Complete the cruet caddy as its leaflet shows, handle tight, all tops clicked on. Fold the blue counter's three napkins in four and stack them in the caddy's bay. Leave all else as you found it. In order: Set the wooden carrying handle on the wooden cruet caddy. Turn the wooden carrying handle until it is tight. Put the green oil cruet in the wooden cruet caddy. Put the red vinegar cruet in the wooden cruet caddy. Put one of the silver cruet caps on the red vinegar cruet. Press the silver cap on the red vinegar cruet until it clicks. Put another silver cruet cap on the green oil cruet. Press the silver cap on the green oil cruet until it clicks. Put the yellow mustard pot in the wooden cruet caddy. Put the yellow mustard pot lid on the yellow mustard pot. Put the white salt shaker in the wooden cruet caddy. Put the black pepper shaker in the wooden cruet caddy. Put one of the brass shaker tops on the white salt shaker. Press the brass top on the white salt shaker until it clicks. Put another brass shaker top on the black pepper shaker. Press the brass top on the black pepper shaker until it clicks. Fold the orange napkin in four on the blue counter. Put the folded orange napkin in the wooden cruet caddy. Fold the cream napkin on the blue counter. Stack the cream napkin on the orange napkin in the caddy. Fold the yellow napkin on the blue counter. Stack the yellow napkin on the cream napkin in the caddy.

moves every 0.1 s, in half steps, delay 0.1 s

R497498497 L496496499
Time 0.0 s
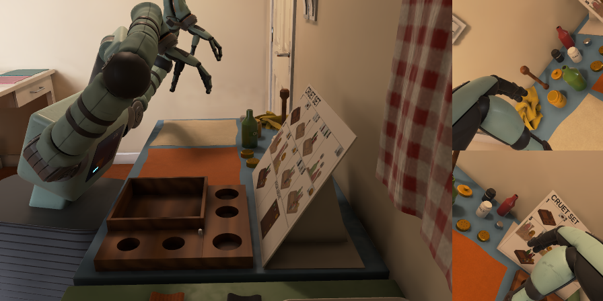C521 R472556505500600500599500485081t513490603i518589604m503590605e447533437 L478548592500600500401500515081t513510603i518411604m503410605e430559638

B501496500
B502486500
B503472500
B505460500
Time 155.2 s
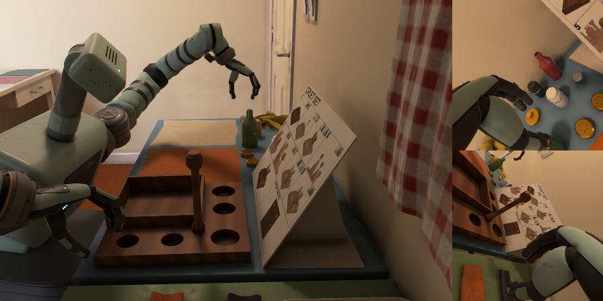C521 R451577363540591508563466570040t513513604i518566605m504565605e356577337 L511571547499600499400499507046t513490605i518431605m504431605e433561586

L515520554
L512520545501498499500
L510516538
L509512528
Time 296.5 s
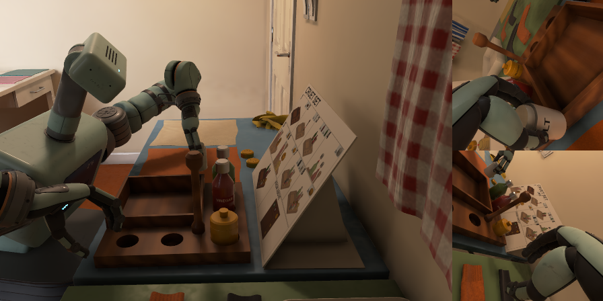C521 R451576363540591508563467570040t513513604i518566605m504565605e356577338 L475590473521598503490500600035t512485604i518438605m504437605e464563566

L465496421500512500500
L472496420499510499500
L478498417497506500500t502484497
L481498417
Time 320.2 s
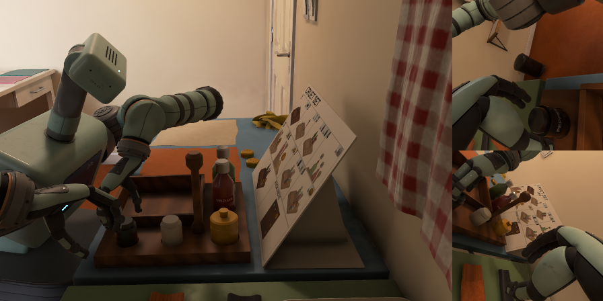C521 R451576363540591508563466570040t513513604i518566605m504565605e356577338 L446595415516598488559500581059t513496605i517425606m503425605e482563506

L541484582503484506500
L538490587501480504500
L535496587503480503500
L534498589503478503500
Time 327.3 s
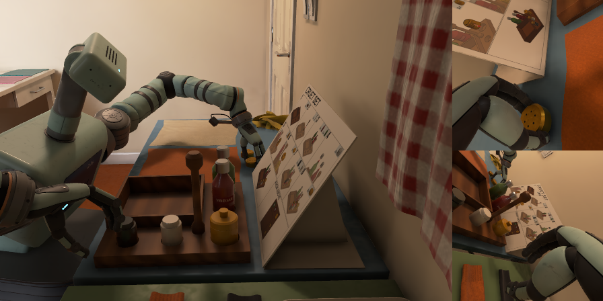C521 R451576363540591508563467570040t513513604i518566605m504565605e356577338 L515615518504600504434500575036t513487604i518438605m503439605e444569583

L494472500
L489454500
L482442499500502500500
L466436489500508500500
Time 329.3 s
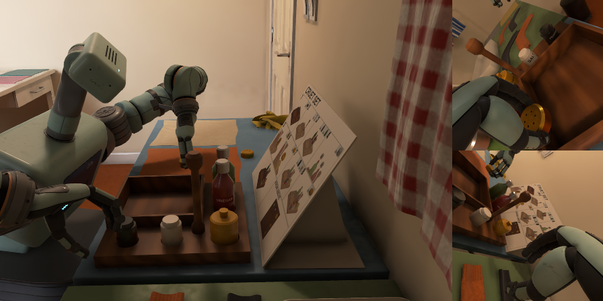C521 R451576363540591508563467570040t513513604i518566605m504565605e356577338 L470592462505600501486499599036t513487604i518438605m503439605e471561556

L479496415
L481496414499498499500
L483496414499496499500
L486496414497494500500
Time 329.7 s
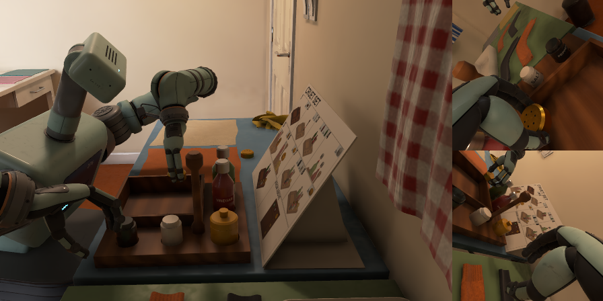C521 R451576363540591508563467570040t513513604i518566605m504565605e356577338 L466591442505600502484499599036t513487604i518438605m503439605e479557535

L486496414497494500500
L489496417497490500500
L493496421499484499500
L501498439499476499500
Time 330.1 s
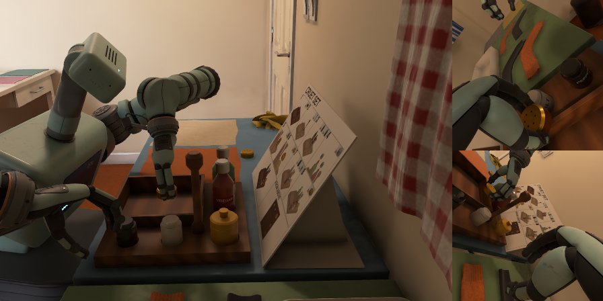C521 R451576363540591508563467570040t513513604i518566605m504565605e356577338 L464591423505600502477499597036t513487604i518438605m503439605e479553515

L509498459497468500500
L512498470497468500500
L512500476499474499500
L510502479499478499500
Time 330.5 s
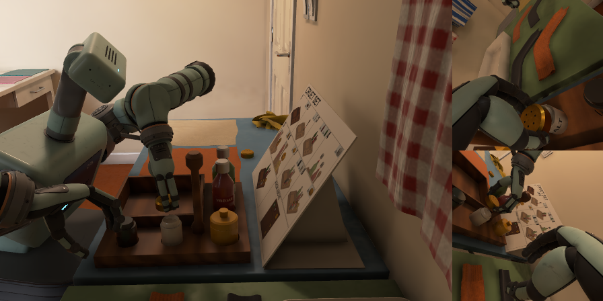C521 R451576363540591508563467570040t513513604i518566605m504565605e356577338 L466592415504600503456499590036t513487604i518438605m503439605e476548506

L507504484499482499500
L501510493499490499500
L499512499
L499506501
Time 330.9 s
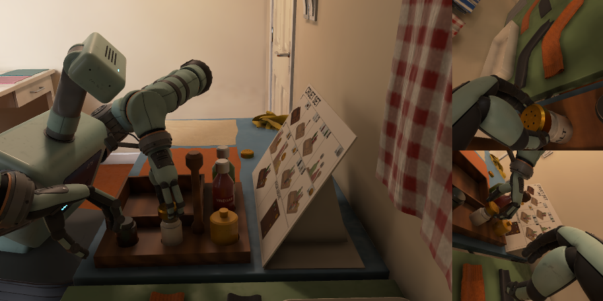C521 R451576363540591508563466570040t513513604i518566605m504565605e356577338 L467595412505600503448500586036t513487604i518438605m503439605e475548503

L500500503
L499498501500500500500
Lm501505499
hold
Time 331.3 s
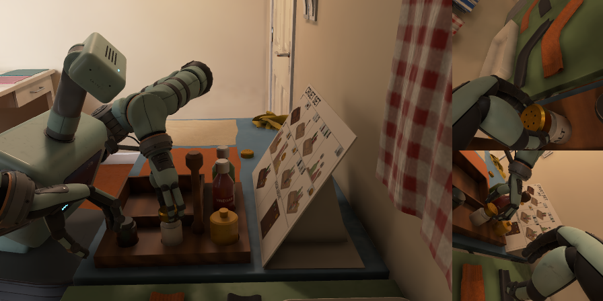C521 R451576363540591508563466570040t513513604i518566605m504565605e356577338 L467595412505600503448500586036t513487604i518438605m503439605e475548503

L500500503
L501504504499500499500
L500506503
L500506503499500499500
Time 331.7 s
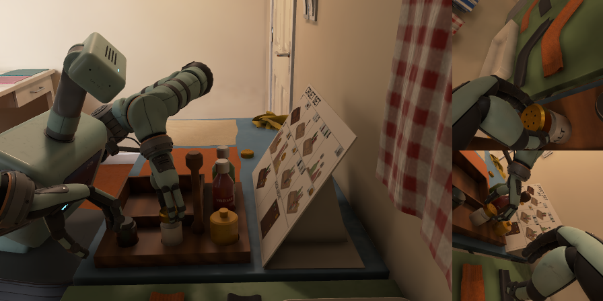C521 R451576363540591508563466570040t513513604i518566605m504565605e356577338 L468596412505600502448501586036t513487604i518438605m504438605e476549503

L497506503
L497506503
hold
L499498501
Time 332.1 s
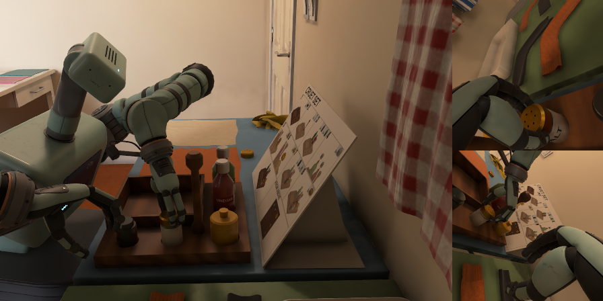C521 R451576363540591508563466570040t513513604i518566605m504565605e356577338 L468598412505600502448501586036t513487604i518438605m504438605e476550503

Lt502485498i499509499
hold
hold
hold
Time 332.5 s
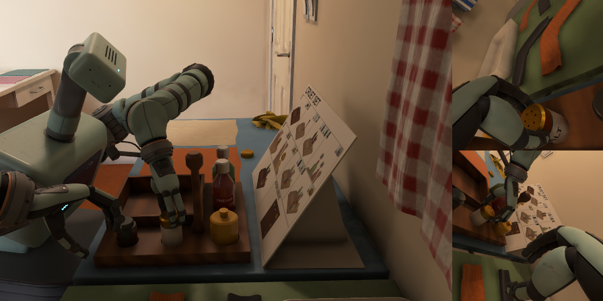C521 R451576363540591508563466570040t513513604i518566605m504565605e356577338 L468598412505600502448501586036t514486605i517438606m504438605e476550503

L499496504
hold
hold
hold
L500500503
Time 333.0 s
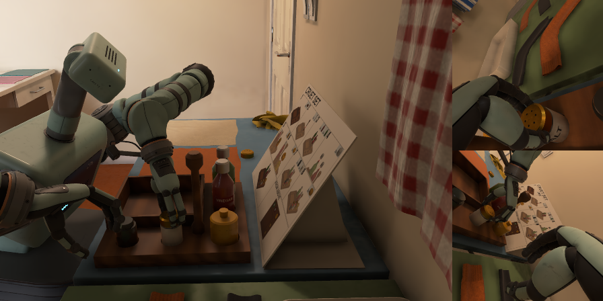C521 R451576363540591508563466570040t513513604i518566605m504565605e356577338 L468598413505600502448501586036t514486605i517438606m504438605e476550503

L500504503
L497504503
L497504503
hold
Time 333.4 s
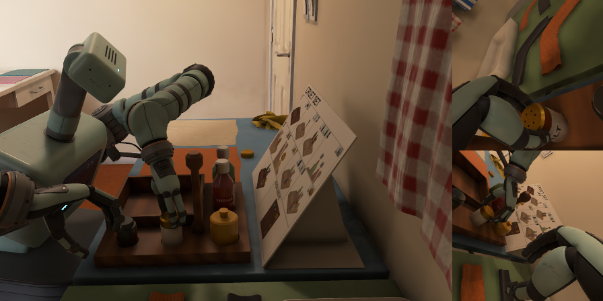C521 R451576363540591508563466570040t513513604i518566605m504565605e356577338 L468599413506600502448501586036t514486605i517438606m504438605e477550503

L499504501
Lt500486498
hold
Lt500489498i500507498m500504499
L497500503t500496500i500502500m500501500
L497498503t500501500i500499500m500499500
Lt500501500i500499500m500499500
Lt500502500i500498500m500498500
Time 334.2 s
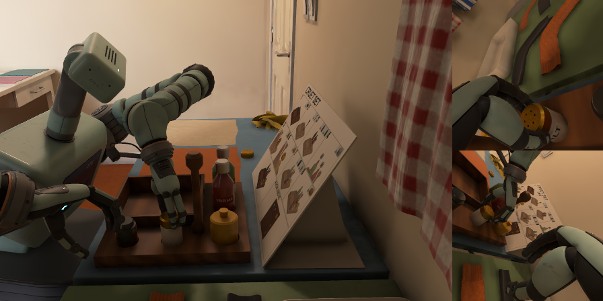C521 R451576363540591508563466570040t513513604i518566605m504565605e356577338 L468599413505600502448501586039t514488605i517436606m503437605e477550503

Lt500502500i500498500m500497500
Lt500505500i500493500m500493500
L499496501t500506500i500492500m500491500
Lt499505500
Lt499502500
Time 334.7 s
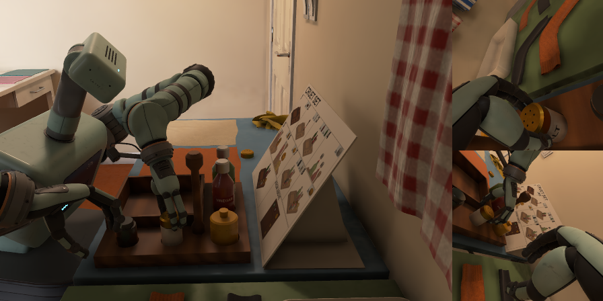C521 R451576363540591508563466570040t513513604i518566605m504565605e356577338 L468599412505600502448501586051t514493605i517429606m503430605e477550503

hold
hold
hold
L499490504
L499482504
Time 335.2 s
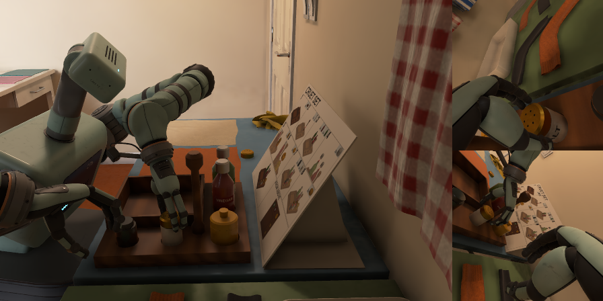C521 R451576363540591508563466570040t513513604i518566605m504565605e356577338 L468599413505600502448501586054t513494605i517427606m503427605e477550503

L499476501
L497474503
L496480504
L494486506
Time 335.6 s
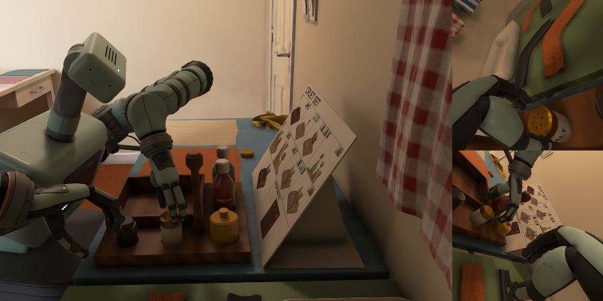C521 R451576363540591508563466570040t513513604i518566605m504565605e356577338 L468594413505600502448501586054t513494605i517427606m503427605e475547504

L494492506
hold
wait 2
Lt500495500i500504500m500506500
Lt500489500i500510500m500511500
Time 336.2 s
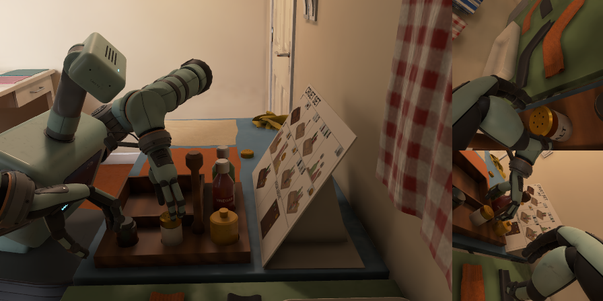C521 R451576363540591508563466570040t513513604i518566605m504565605e356577338 L467594413505600502448501586054t513494605i517427606m503427605e475547504

Lt500489500i500511500m500512500
Lt500489500i500511500m500512500
Lt500490500i500513500m500513500
Lt500489500i500512500m500511500
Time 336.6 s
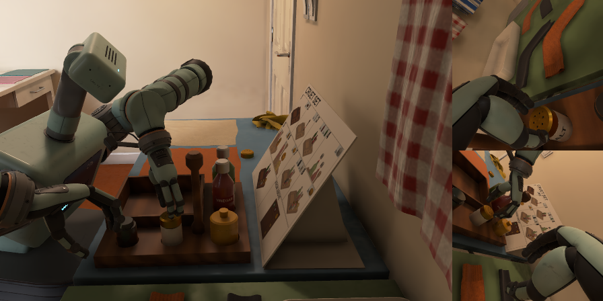C521 R451576363540591508563466570040t513513604i518566605m504565605e356577338 L467594413505600502448501586029t513482605i517440606m503441606e475547504

Lt500490500i500507500m500506500
Lt500496499i500505499m500503499
Lt500498499i500503499m500502499
Lt500498500i500501500m500501500
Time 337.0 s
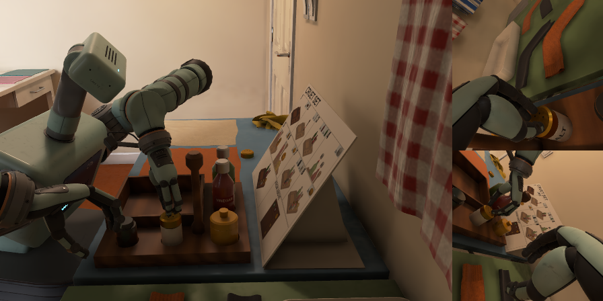C521 R451576363540591508563466570040t513513604i518566605m504565605e356577338 L467594413505600502448501586010t513473604i517451605m503450605e475547504

hold
hold
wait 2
L499500501
L499504501
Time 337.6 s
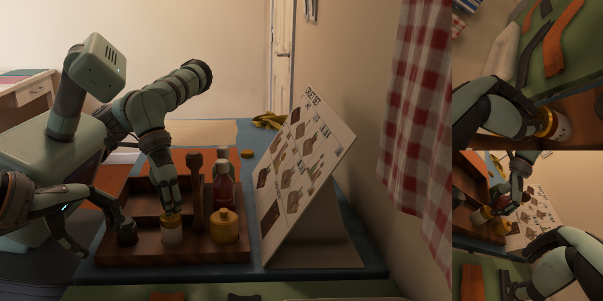C521 R451576363540591508563466570040t513513604i518566605m504565605e356577338 L467594413505600502448501586008t513471605i517450606m503450606e475547504

L499506501
L499506501
L497506503
L500510503
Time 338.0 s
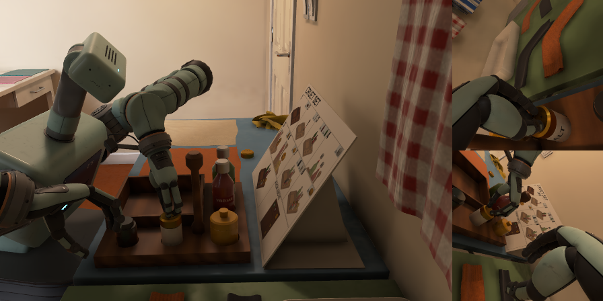C521 R451576363540591508563466570040t513513604i518566605m504565605e356577338 L467595413506600502448502586008t513471605i517450606m503450606e476548504

L500514503i501501500
L500516503
L500518503
L500522503t499501500
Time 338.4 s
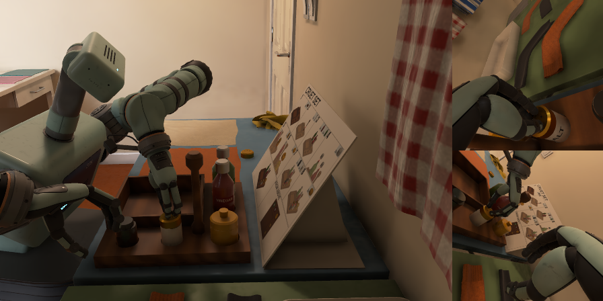C521 R450576363540591508563466570040t513513604i518566605m504565605e356577337 L467595413506600501448502586008t513470605i518450606m503450606e476548504

L500526503t499501499i500501499
L499528501503500500500
hold
Lt500501500
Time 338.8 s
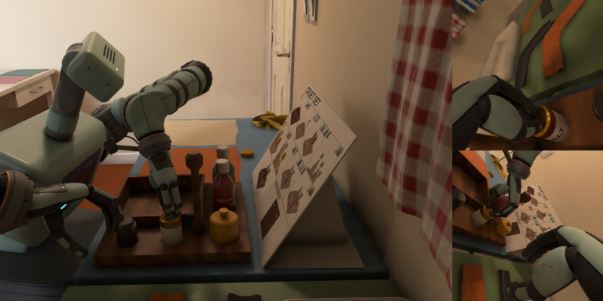C521 R450576363540591508563466570040t513513604i518566605m504565605e356577337 L467595413506600501448502585009t512471604i518450605m503450605e476548503

L500526503t501495499i500503499m500502499
Lt501490497i500506498m500504498
Lt502488497i500508498
L500520503
L500514503
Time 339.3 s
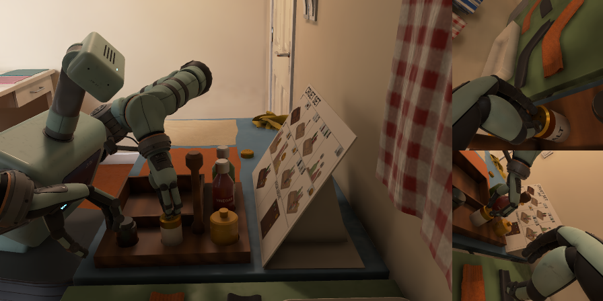C521 R450576363540591508563466570040t513513604i518566605m504565605e356577337 L467596413506600501448502585000t513465602i518452604m503454603e476548503

L499506507
L496498510
L496494507t499509503i500496502m500496502
L499492504i500495502
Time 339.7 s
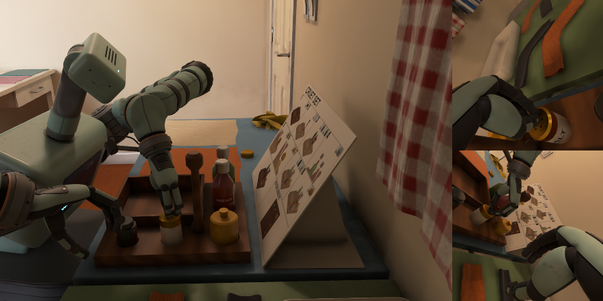C521 R451576363540591508563466570040t513513604i518566605m504565605e356577337 L467595413505600502448502586000t514463601i518454604m503454603e476548504

Li500496502
hold
hold
R497496503 Lt500506500i500495499m500494500
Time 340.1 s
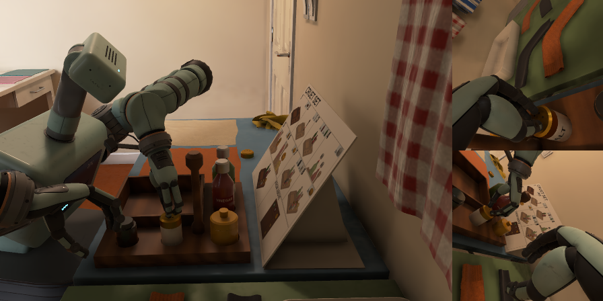C521 R451576363540591508563466570040t513513604i518566605m504565605e356577338 L467595413506600502448501586008t513471604i518450606m503451605e475547504

Lt500511500i500490499m500489500
Lt500516500i500485499m500484500
Lt500518500i500482500m500482500
Lt500514500i500486500m500486500
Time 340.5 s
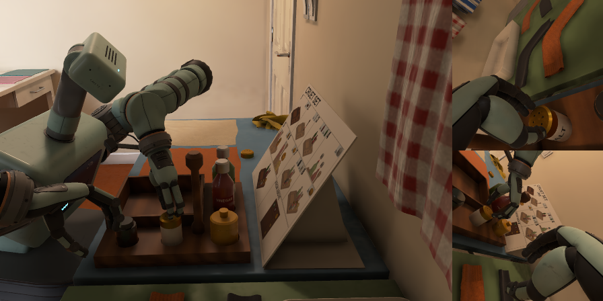C521 R451576363540591508563466570040t513513604i518566605m504565605e356577338 L467595413506600502448501586037t512485604i518436605m503435605e475547504

hold
hold
hold
hold
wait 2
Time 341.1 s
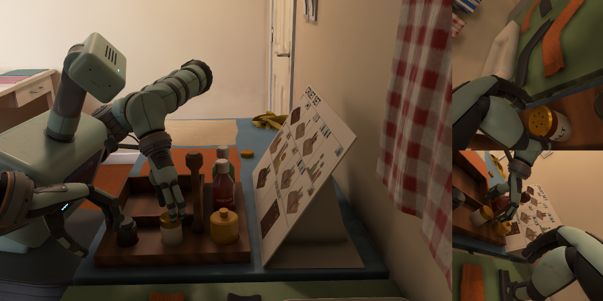C521 R451576363540591508563466570040t513513604i518566605m504565605e356577338 L467595413506600502448501586054t512494604i518427605m503427605e475547504

hold
L499506501
L499514501
L499518501
L499516501
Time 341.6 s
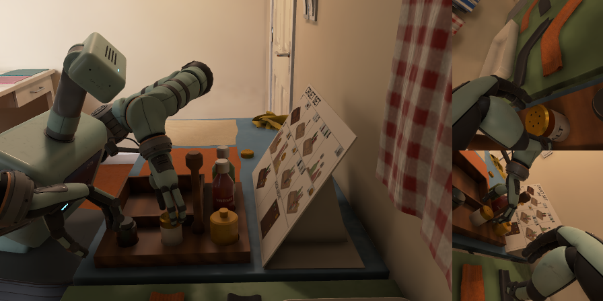C521 R451576363540591508563466570040t513513604i518566605m504565605e356577338 L467598413506600502448501586054t512494604i518427605m503427605e476549503

hold
hold
hold
Lt500494500i500506500m500505500
L499498501
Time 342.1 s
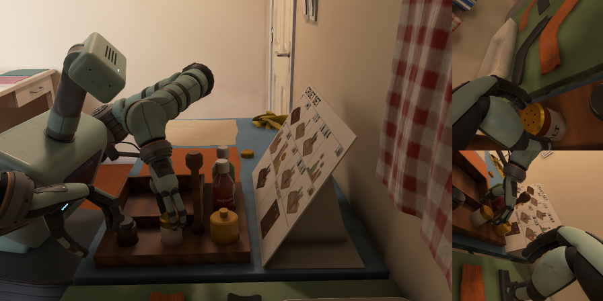C521 R451576363540591508563466570040t513513604i518566605m504565605e356577338 L467599413506600502448501586053t512493604i518428605m503428605e476549503

Lm500505500
Lt500495500i500505500m500505500
Lt500496500i500505500m500505500
Lt500496500i500505500m500505500
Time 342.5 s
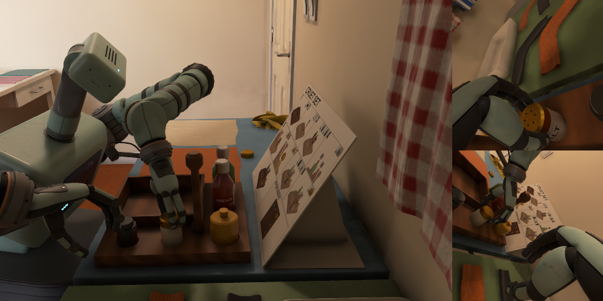C521 R451576363540591508563466570040t513513604i518566605m504565605e356577338 L467599413506600502448501586040t513487604i518435605m503435605e476549503

Lt500501500i500499500m500505500
Lt500498500i500501500m500501500
Lt501492499i500504499m500501499
Lt501486498i499508499m500502499
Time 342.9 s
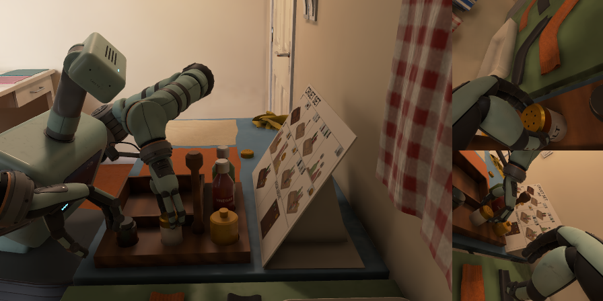C521 R451576363540591508563466570040t513513604i518566605m504565605e356577338 L467599413506600502448501586039t513487605i518436605m503436605e476549503

Lt501486498i499509499m500504499
Lt501486498i499510499m500506499
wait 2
Lt500486497
L497496503
L497492503
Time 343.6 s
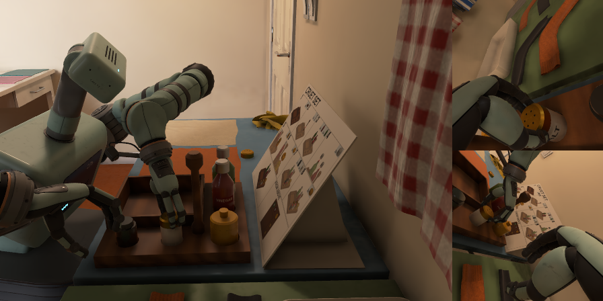C521 R451576363540591508563466570040t513513604i518566605m504565605e356577338 L467599413506600502448501586036t513485605i517437605m503436605e476549503

L499490501
L499490501
L497490503
hold
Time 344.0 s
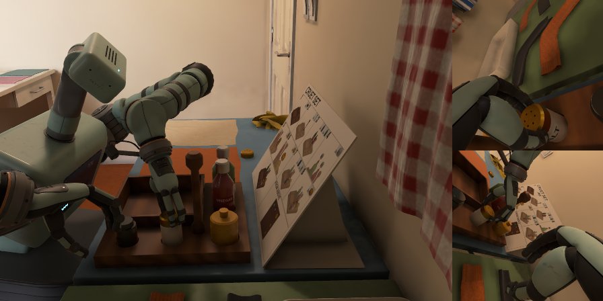C521 R451576363540591508563466570040t513513604i518566605m504565605e356577338 L467598413506600502448501586036t512485604i517437605m503436605e476549503

hold
hold
L499500501
L499502501
L499502501
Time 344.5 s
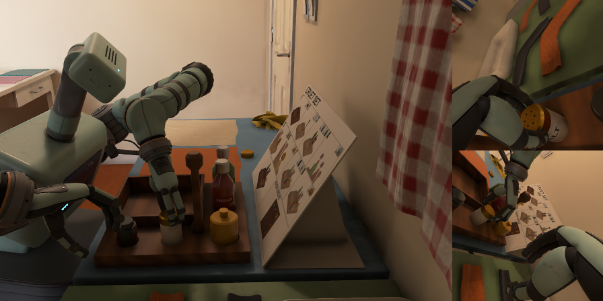C521 R451576363540591508563466570040t513513604i518566605m504565605e356577338 L467598413506600502448501586036t512485604i517437605m503436605e476549503

L497502503
L497500503
hold
hold
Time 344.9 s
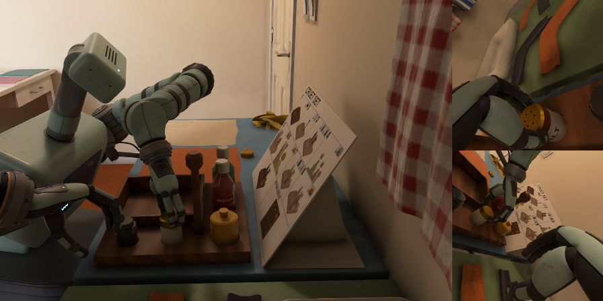C521 R451576363540591508563466570040t513513604i518566605m504565605e356577338 L467599413506600502448501586038t512487604i517436606m503436605e476549503

Lt500493499i500505499m500503499
Lt500499500i500501500m500501500
Lt500501500i500499500m500499500
Lt500501500i500498500m500498500
Lt500502500i500497500m500497500
Lt500502500i500497500m500497500
Lt500508500i500492500m500492500
Lt500508500i500492500m501492500
hold
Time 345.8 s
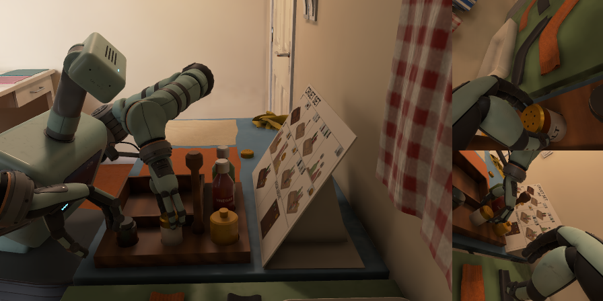C521 R451576363540591508563466570040t513513604i518566605m504565605e356577338 L467599413506600502448501586049t512491605i517430606m503430606e476549503

Lt501503500
hold
hold
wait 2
L500486503
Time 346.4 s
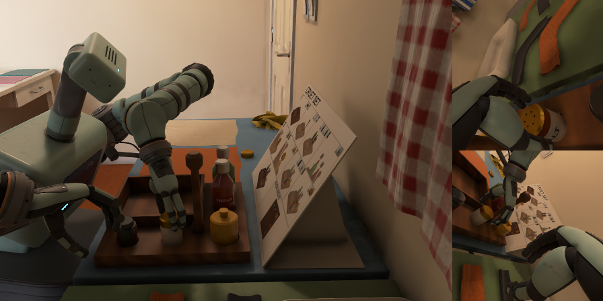C521 R451576363540591508563466570040t513513604i518566605m504565605e356577338 L467599413506600502448501586058t513496605i517426606m504426605e476549503

L499474504
L496466507500506500500
L493464513500512500500
L490474521500520500500
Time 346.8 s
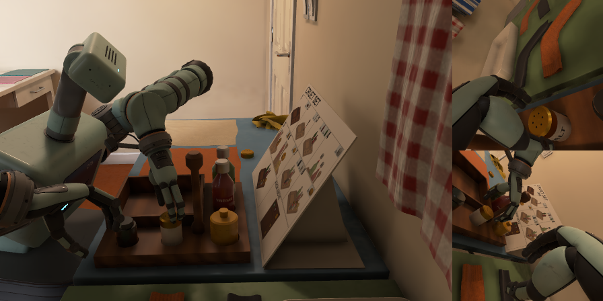C521 R451576363540591508563466570040t513513604i518566605m504565605e356577338 L467593414506600502452501588058t513496605i517426606m504426605e476547505

L488486530500528500500
L486492534501532501500
L488494536501532501500
R499496501 L491494550501528501500
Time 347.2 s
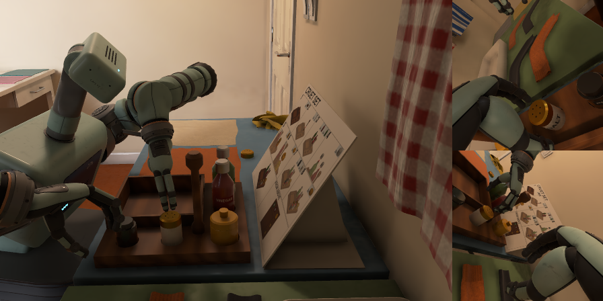C521 R451576363540591508563466570040t513513604i518566605m504565605e356577338 L464591421506600501474500596058t513496605i517426606m504426605e479552513

L495496565501524501500
L502498581500514503500
L510498590500506503500
L512498593
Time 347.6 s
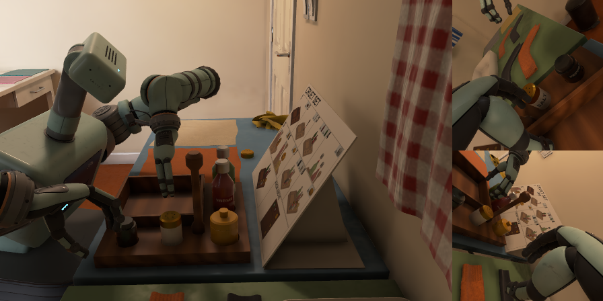C521 R451576363540591508563466570040t513513604i518566605m504565605e356577338 L465591437505600500486501599058t513496605i517426606m504426605e480556531

L514500592501502499500
L514500592501502499500
L515500590501502501500
L518500590
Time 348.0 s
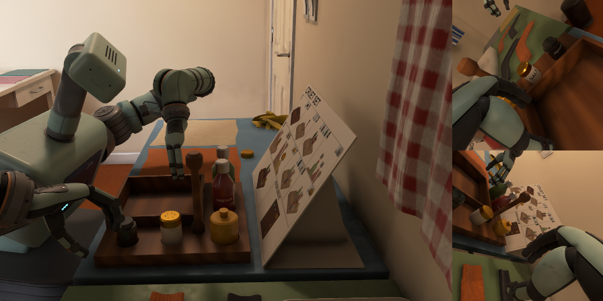C521 R451576363540591508563466570040t513513604i518566605m504565605e356577338 L468591457506600500488501599058t513496605i517426606m504426605e473561552

L521500590501498501500
L525500589501496501500
L529500587501494501500
L534500586501492501500
